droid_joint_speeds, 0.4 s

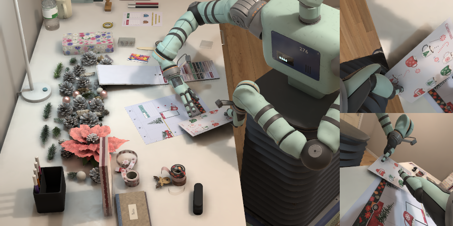R joints -10 62 7 123 121 -71 -22, 330 -285 13, -14 29 -95, 54 82 17, 18, tips 47 87 62, 22 120 82, 4 115 98. L joints 67 19 -66 113 -142 99 -33, 296 -131 35, -29 -83 -48, 3 -51 86, 0, tips 13 -35 103, 18 -40 105, 2 -42 104. Torso joints 152. Camera 1504 784 1300, -55 -54 -64, -70 71 0

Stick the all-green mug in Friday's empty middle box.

[0.40, 0.18, -0.13, 0.01, 0.19, -0.24, -0.15, 0.79, 0.000, 0.000, 0.000, 0.000, 0.000, 0.000, 0.000, 0.000, 0.000, 0.11, -0.03, 0.02, -0.14, 0.07, 0.00, -0.10, 1.00, 0.000, 0.000, 0.000, 0.000, 0.000, 0.000, 0.000, 0.000, 0.000, 0.000]
